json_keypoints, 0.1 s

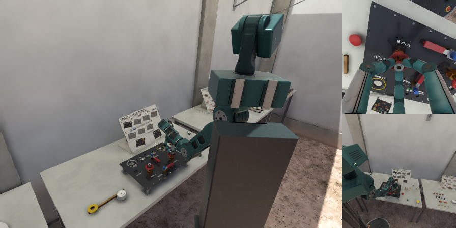R 494 213 127, 0 0 -100, -60 80 0, 20, tips 0 -18 153, 15 9 153, -16 9 153. Base. Camera -559 230 899, 91 0 -42, 2 -100 4
{"arm": {"points": [494.7, 212.8, 246.7, 506.2, 197.1, 126.6, 482.2, 229.0, 126.8], "thumb": [0.0, -18.3, 152.9], "index": [15.2, 8.8, 152.6], "middle": [-16.4, 9.5, 153.1]}, "base": [0.0, 0.0, 0.000]}

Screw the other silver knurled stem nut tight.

{"arm": {"points": [494.0, 212.5, 246.6, 514.8, 202.7, 126.5, 472.2, 222.2, 126.7], "thumb": [0.0, -21.8, 152.3], "index": [18.1, 10.7, 151.9], "middle": [-19.4, 11.5, 153.1]}}
